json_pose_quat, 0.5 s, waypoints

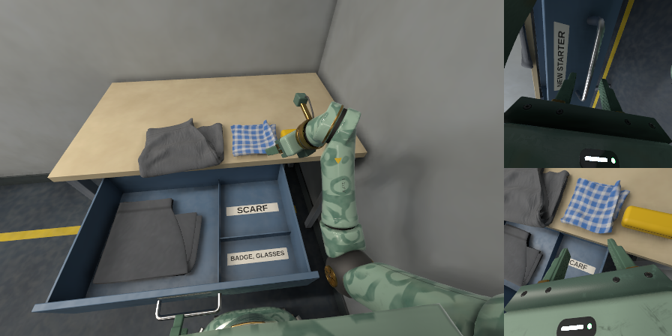R 549 -129 919, 55 32 -77, 51 -86 0, 70. L 161 165 713, 86 1 -51, -51 2 -86, 43. Base. Head -6 52. Camera 161 -7 1317, 62 -6 -78, -10 -100 0
{"right": {"position": [0.549, -0.129, 0.919], "rotation": [0.088, -0.907, -0.247, -0.329], "gripper": 0.070}, "left": {"position": [0.161, 0.165, 0.713], "rotation": [0.356, -0.609, 0.618, -0.347], "gripper": 0.043}, "base": [0.000, 0.000, 0.000], "head": [-0.100, 0.902]}

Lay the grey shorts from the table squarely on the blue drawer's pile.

{"left": {"position": [0.154, 0.189, 0.751], "rotation": [0.404, -0.576, 0.594, -0.391], "gripper": 0.050}}
